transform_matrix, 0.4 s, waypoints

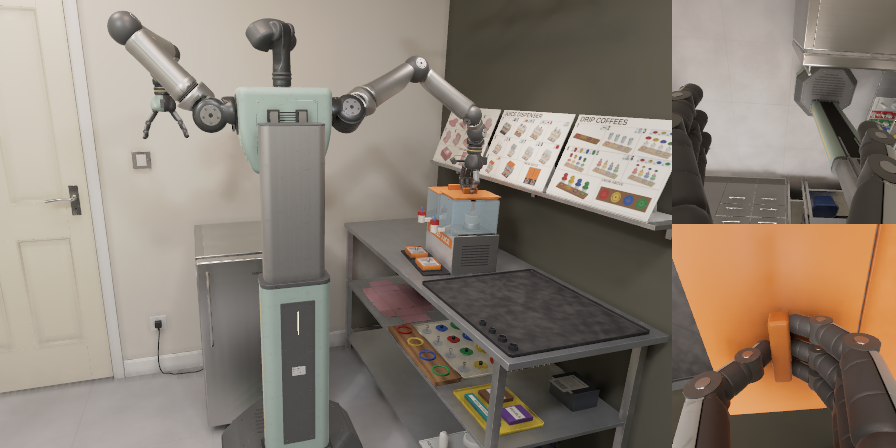R 122 -786 348, 4 1 -100, 99 -11 4, 10, tips 0 -17 145, 23 11 146, 0 11 147, -23 10 147. L 392 399 564, 0 0 -100, 0 -100 0, 126, tips 0 76 145, 23 -74 147, 0 -74 147, -23 -74 147. Base. Camera -1556 264 728, 93 -26 -27, -27 -96 1
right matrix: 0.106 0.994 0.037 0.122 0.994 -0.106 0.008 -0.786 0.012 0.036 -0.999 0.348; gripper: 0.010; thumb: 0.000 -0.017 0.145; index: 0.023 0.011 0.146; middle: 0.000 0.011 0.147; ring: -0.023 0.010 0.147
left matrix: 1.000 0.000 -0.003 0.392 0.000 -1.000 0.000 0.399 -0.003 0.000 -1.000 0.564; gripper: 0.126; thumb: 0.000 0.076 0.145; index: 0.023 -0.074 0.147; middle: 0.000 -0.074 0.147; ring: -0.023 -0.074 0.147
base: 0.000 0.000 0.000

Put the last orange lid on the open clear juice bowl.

right matrix: 0.106 0.994 0.029 0.122 0.994 -0.106 0.004 -0.786 0.007 0.028 -1.000 0.339; gripper: 0.000; thumb: 0.000 0.012 0.130; index: 0.023 -0.003 0.140; middle: 0.000 -0.005 0.139; ring: -0.023 -0.006 0.139
left matrix: 1.000 0.000 -0.001 0.392 0.000 -1.000 0.000 0.399 -0.001 0.000 -1.000 0.565
